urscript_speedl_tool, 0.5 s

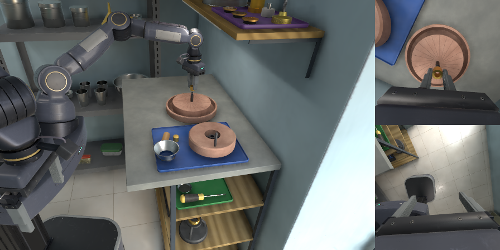R -276 422 341, 0 100 0, -5 0 -100, 110. L 43 520 1103, 0 100 0, -65 0 76, 25. Camera 653, 2 56 83, 100 -3 0

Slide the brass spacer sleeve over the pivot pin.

speedl(in_tool([0.000, 0.000, 0.000, 0.00, 0.00, 0.00]), a=5) # right
rq_move(0) # right
speedl(in_tool([0.001, 0.000, 0.014, 0.00, 0.01, -0.01]), a=5) # left
rq_move(211) # left
